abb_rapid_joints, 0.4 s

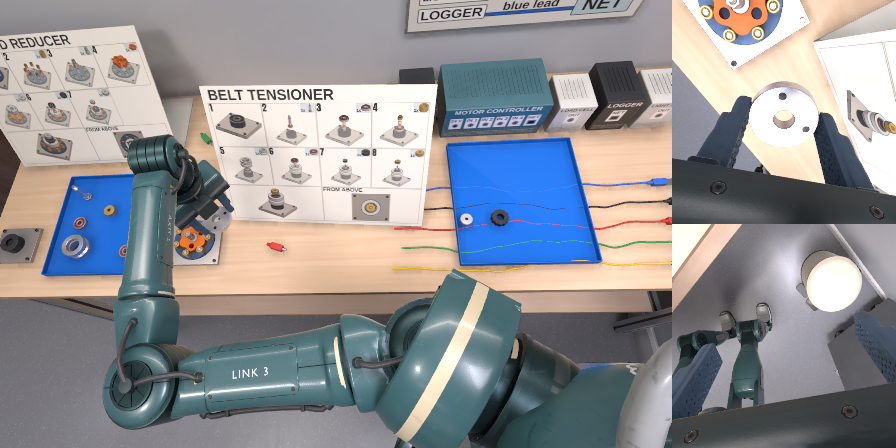R joints -17 125 17 112 -59 75 -152, 388 -354 257, 0 0 -100, 0 -100 0, 110. L joints 99 132 -95 95 -95 93 -139, 86 665 132, 0 -1 -100, 98 -21 1, 53. Torso joints 436. Base. Camera -14 255 790, 28 28 -92, 52 -85 -10
T_ROB_R: MoveAbsJ [-17.0,125.3,17.0,111.8,-59.3,75.2,-151.6], vmax, fine, tool0;
T_ROB_R: g_MoveTo 110.0;
T_ROB_L: MoveAbsJ [98.7,132.4,-94.6,95.3,-95.0,92.6,-139.2], vmax, fine, tool0;
T_ROB_L: g_MoveTo 52.8;
Set_torso [435.8];
Set_base [0.0,0.0,0.0];

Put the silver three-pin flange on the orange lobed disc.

T_ROB_L: MoveAbsJ [99.5,127.9,-99.6,74.3,-95.0,86.2,-158.4], vmax, fine, tool0;
T_ROB_L: g_MoveTo 47.1;
Set_base [-0.1,0.0,0.0];
